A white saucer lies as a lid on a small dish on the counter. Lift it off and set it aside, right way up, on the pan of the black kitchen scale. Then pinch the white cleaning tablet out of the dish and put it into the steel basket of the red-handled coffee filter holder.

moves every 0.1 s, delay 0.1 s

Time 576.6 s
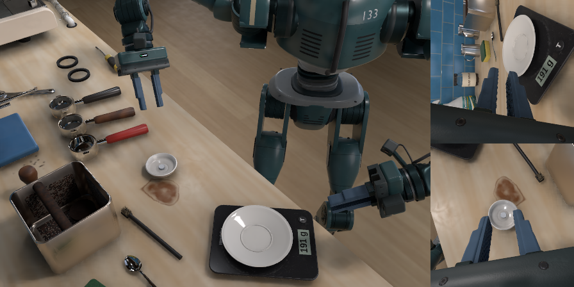C544 R461645430516581444410489458026e452603536 L552655369407537496537593502013e659653419

R502523494508517498500
R503523495508517498500
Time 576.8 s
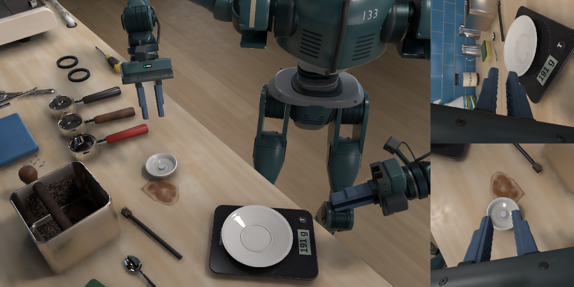C544 R461650428511584447405492469026e451603532 L553654369407537496537593502013e659652419

R503521496508517498500
R502521496508516498500
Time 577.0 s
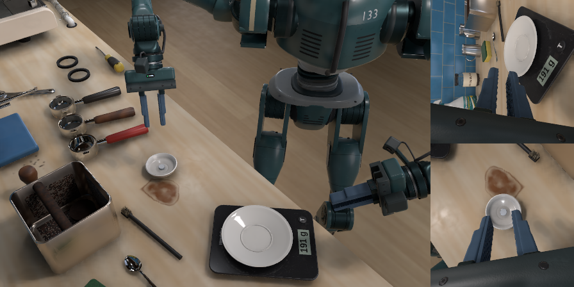C544 R462655427505587451402495480026e449603528 L553654369407537496537593502013e659652419

R502520497508516498500
R501519498508517498500
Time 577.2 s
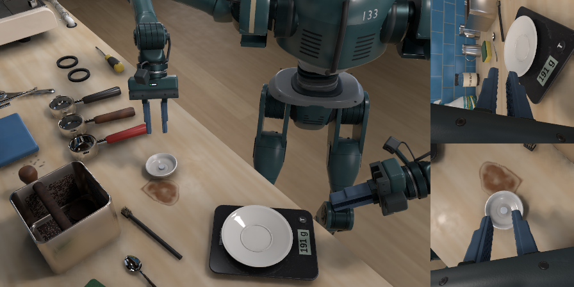C544 R462659426502589455401497489026e447605523 L553654369407537496537593502013e659652419

R501518498508517498500
R500517498507515498500
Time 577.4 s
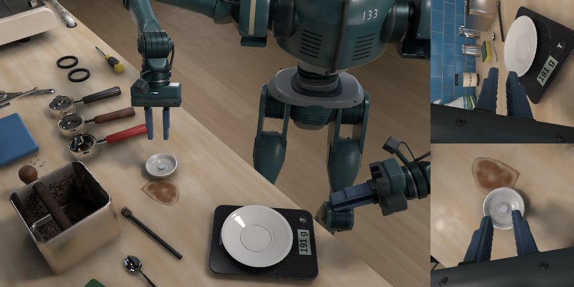C544 R463663426498592460400499501026e445609519 L553654369407537496537593502013e659653419

R500516498505510499500
R500514498503505500500
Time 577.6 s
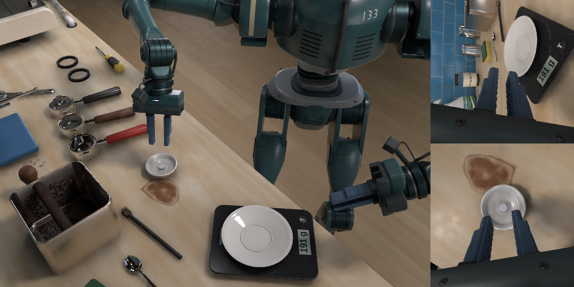C544 R463667425495594466401500514026e444612515 L553654369407537496537593502013e659653419

R500509498
hold
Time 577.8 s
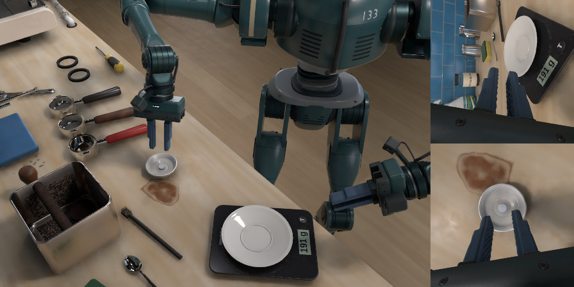C544 R463670425494595470402500520026e443615512 L553654369407537496537593502013e659653419

hold
hold
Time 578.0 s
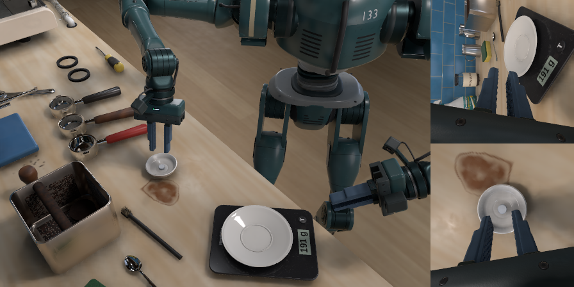C544 R463672424493595470402500520026e443615512 L553654369407537496537593502013e659653419

R500509498
R500519495
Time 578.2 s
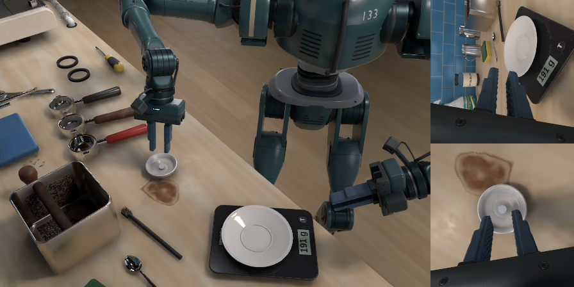C544 R463672424493595470402499520026e443615512 L553654369407537496537593502013e659653419

R500524494
R499522494
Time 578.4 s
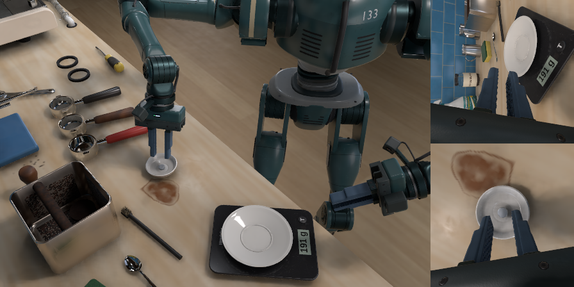C544 R463677423493595470402499520026e443617511 L553654369407537496537593502013e659653419

R499519495
R499514495
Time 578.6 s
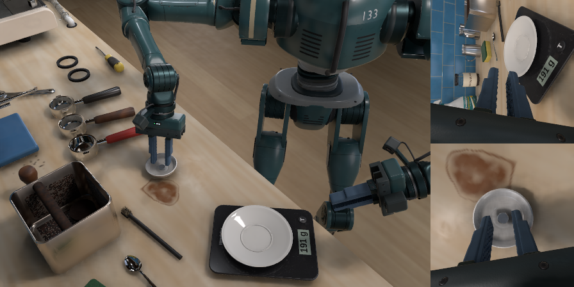C544 R463681422493595470402500520026e442619509 L553654369407537496537593502013e659653419

R500508497
hold
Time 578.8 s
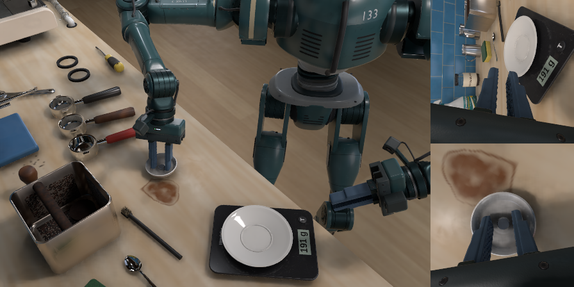C544 R463684421493595470402500520026e442621508 L553654369407537496537593502013e659653419

hold
hold
R500500500500500500486
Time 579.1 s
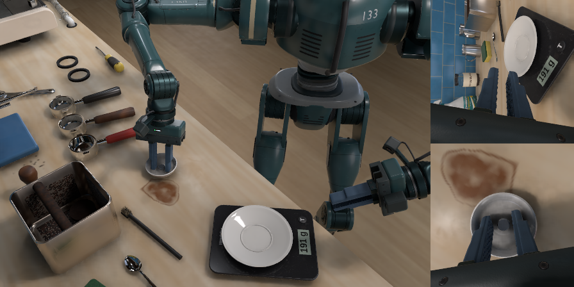C544 R463685421493595470402499520026e442621507 L553654369407537496537593502013e659653419

hold
hold
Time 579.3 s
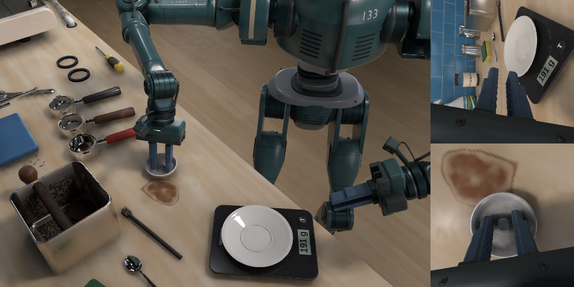C544 R463685421493595470402499520022e442621507 L553654369407537496537593502013e659653419

hold
R499495501
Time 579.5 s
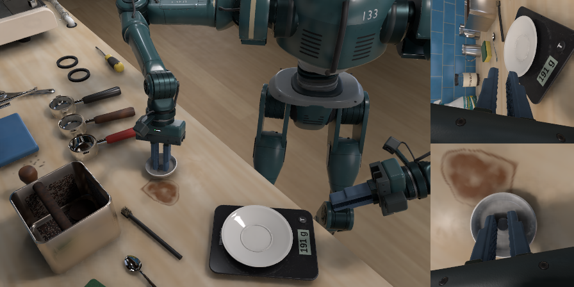C544 R463685421493595470402499520015e442621507 L553654369407537496537593502013e659653419

R498485501500500500496
R496474501500501500500
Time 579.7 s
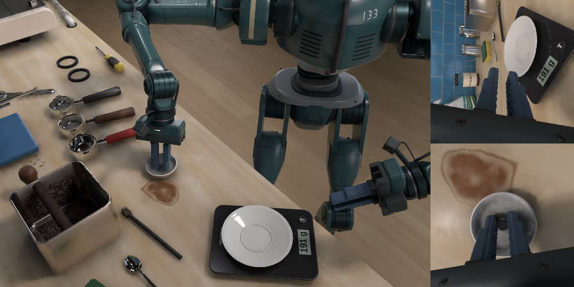C544 R463685421493595470402500520015e442621508 L553654369407537496537593502013e659653419

R494466503
R485465506500504500500
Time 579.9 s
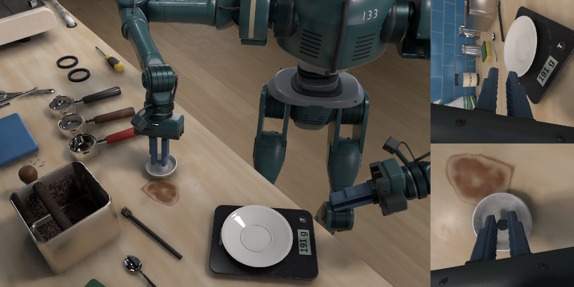C544 R462679421493595470402499521015e442619509 L553654369407537496537593502013e659653419

R473471510499510500500
R463481514499514500500
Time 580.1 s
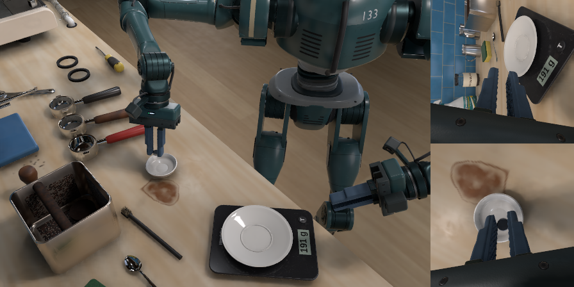C544 R459671422492595470403499523015e443616511 L553654369407537496537593502013e659653419

R458491516499516500500
R457498516499517501500e506485517
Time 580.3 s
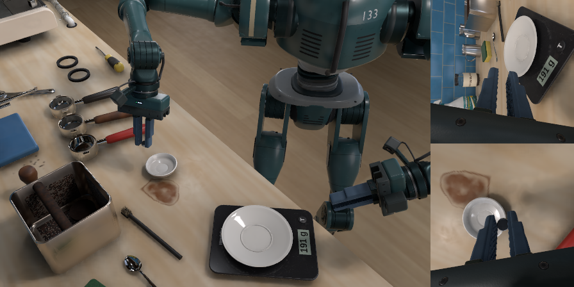C544 R453667424490595470405500531015e444611515 L553654369407537496537593502013e659653419

R455500516499518501500
R455500517499517501500
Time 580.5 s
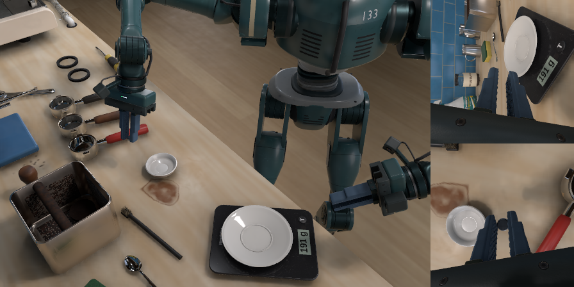C544 R444666428487595471409500542015e445608519 L553654369407537496537593502013e659653419

R456500517500517501500
R458502517500517501500
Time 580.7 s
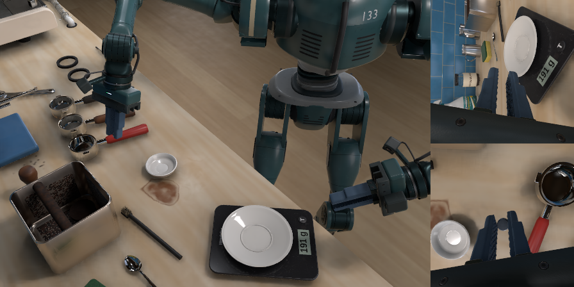C544 R434666432482594472416500554015e447605522 L553654369407537496537593502013e659653419

R458506516499516501500
R465510514499512501500
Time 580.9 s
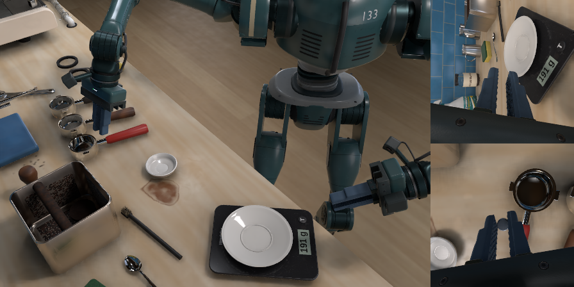C544 R425666435479594475423500564015e447604523 L553654369407537496537593502013e659653419

R477512509500506500500
R488509504500503500500
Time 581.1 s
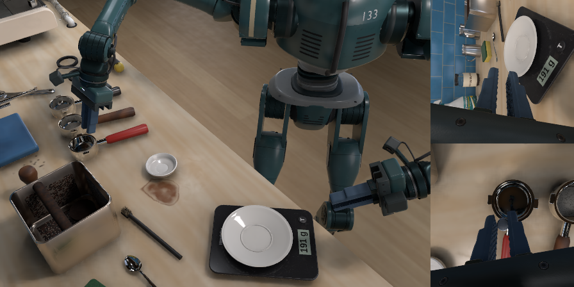C544 R415668440475594477432500573015e447603524 L553654369407537496537593502013e659653419

R496505502
R500501501500500501500
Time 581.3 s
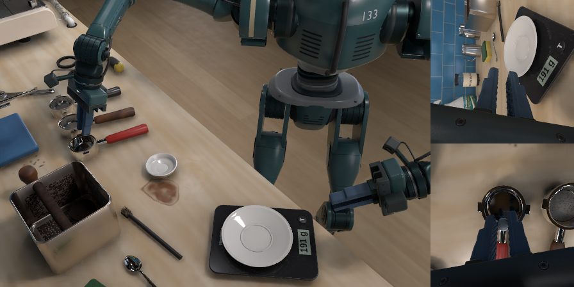C544 R412671441475594478434500575015e447603523 L553654369407537496537593502013e659653419

hold
hold
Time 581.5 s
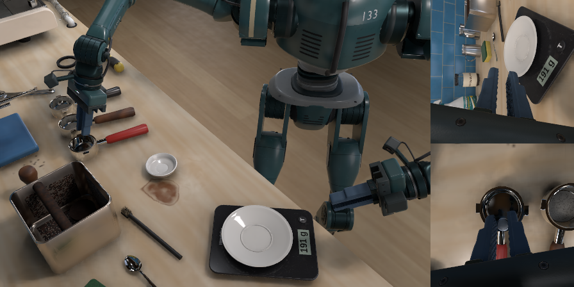C544 R412671441474594478434500575015e447603523 L553654369407537496537593502013e659653419

R498507498
R497514496
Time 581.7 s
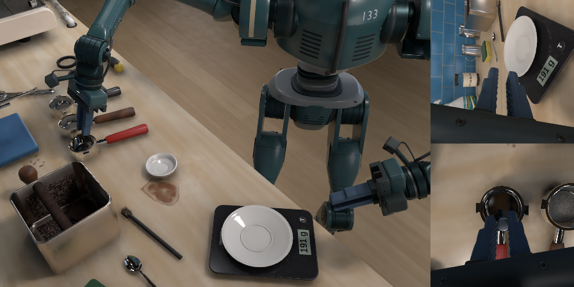C544 R412671441474594478434500575015e447603523 L553654369407537496537593502013e659653419

R496518496
R496518496
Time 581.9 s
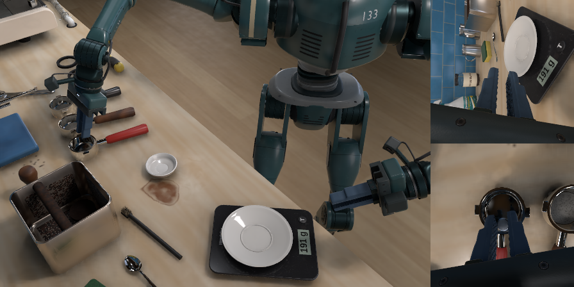C544 R411674440474594478434500575015e447604522 L553654369407537496537593502013e659653419

R496516496
R496515496
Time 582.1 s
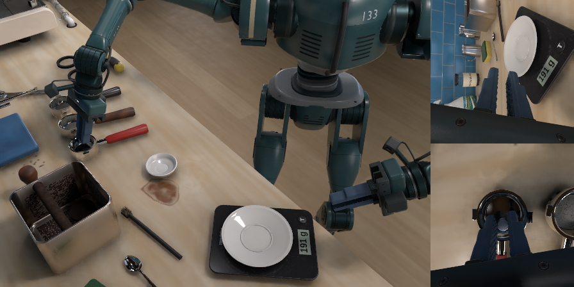C544 R410678439474594478434500575015e446606521 L553654369407537496537593502013e659653419

R496514497
R497512497
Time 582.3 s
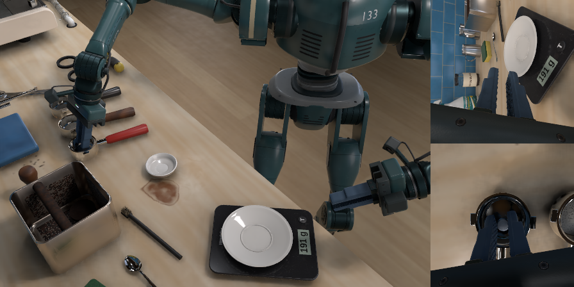C544 R410680439474594478434500575015e445607519 L553654369407537496537593502013e659653419

R499506498
R500502500
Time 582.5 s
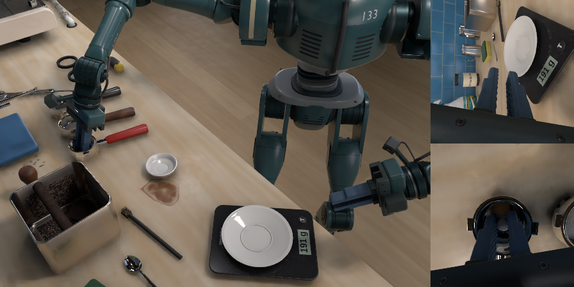C544 R409684438474594478434500575015e445609518 L553654369407537496537593502013e659653419

hold
R500500500
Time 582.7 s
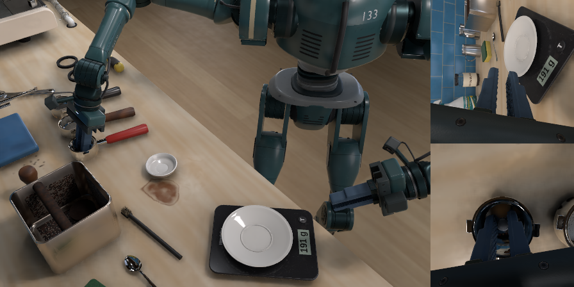C544 R409684438474594478434500575015e445609518 L553654369407537496537593502013e659653419

R500500500500500500510
R500500500500500500508
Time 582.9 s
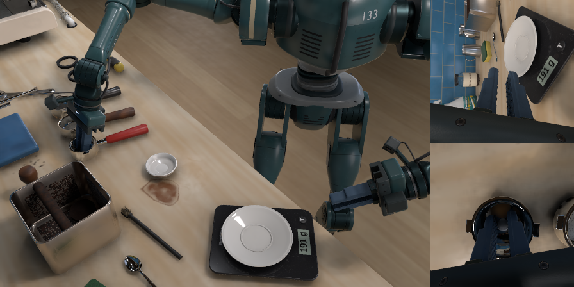C544 R409684438474594478434500575015e445609518 L553654369407537496537593502013e659653419

R500500500
hold
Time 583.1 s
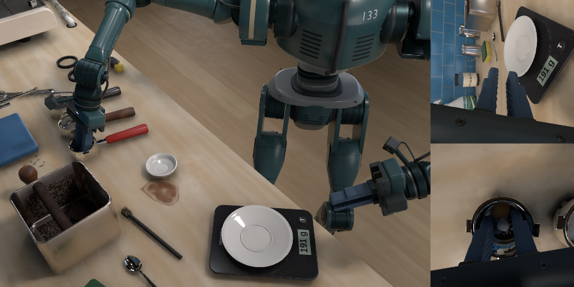C544 R409684438474594478434500575023e445609518 L553654369407537496537593502013e659653419

R500498500
R502490502
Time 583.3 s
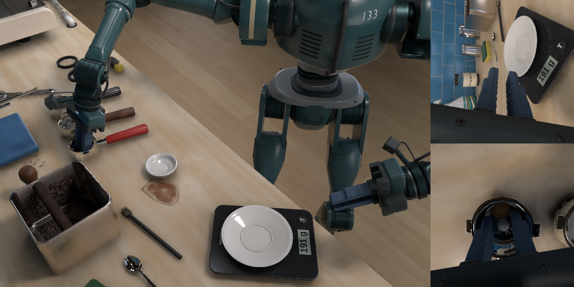C544 R409684438474594478434500575023e445609518 L553654369407537496537593502013e659653419

R505479504
R508467507
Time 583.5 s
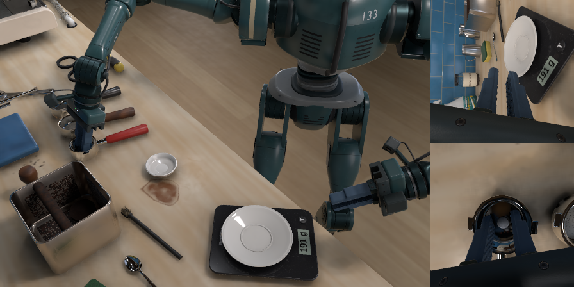C544 R409683438474594478434500575023e445608519 L553654369407537496537593502013e659653419

R511459510e507486516
R513453511e509486519
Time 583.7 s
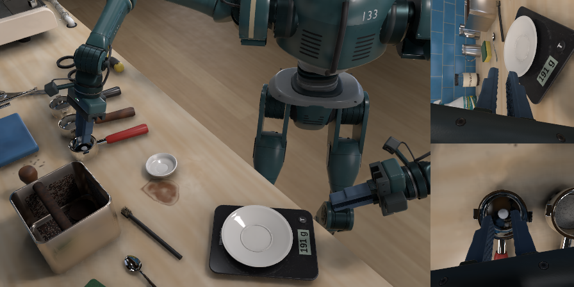C544 R411676440474594478434499575023e446605521 L553654369407537496537593502013e659653419

R514453512e510485518
R511462510e508489514
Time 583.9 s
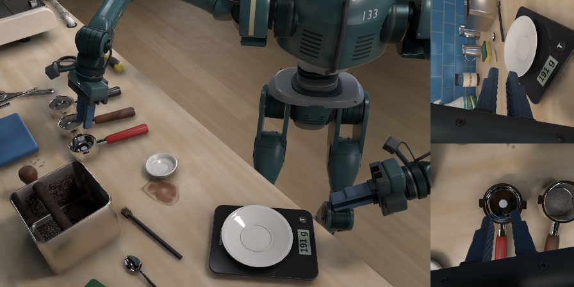C544 R413666442474594477434500575023e448602525 L553654369407537496537593502013e659653419

R508474507
R504488503
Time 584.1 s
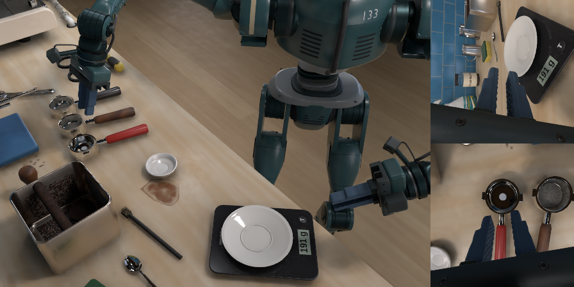C544 R416656445474594477434499575023e450599529 L553654369407537496537593502013e659652419

hold
hold
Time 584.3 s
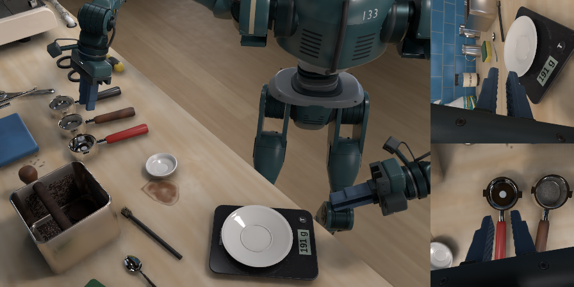C544 R417654445474594478434500575023e451598530 L553654369407537496537593502013e659652419

hold
hold
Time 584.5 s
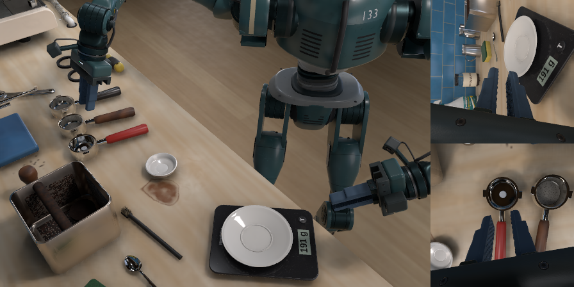C544 R417654445474594478434500575023e451598530 L553654369407537496537593502013e659652419

hold
hold
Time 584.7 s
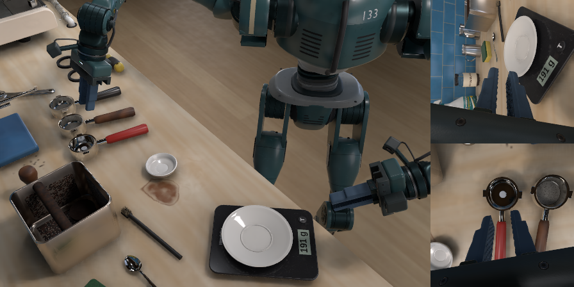C544 R417654445474594478434500575023e451598530 L553654369407537496537593502013e659652419

hold
hold
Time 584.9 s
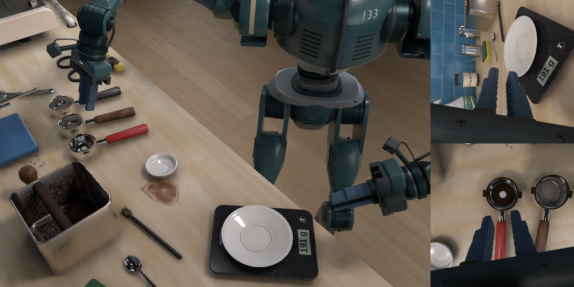C544 R417654445474594478434500575023e451598530 L553654369407537496537593502013e659652419

hold
hold
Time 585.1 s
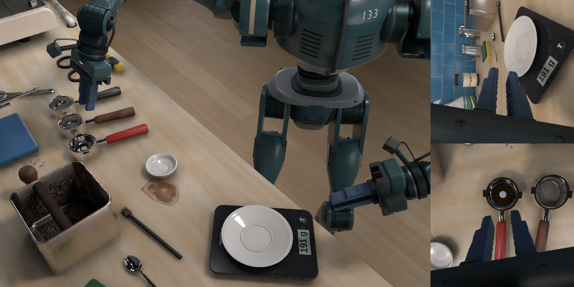C544 R417654445474594478434500575023e451598530 L553654369407537496537593502013e659652419

done
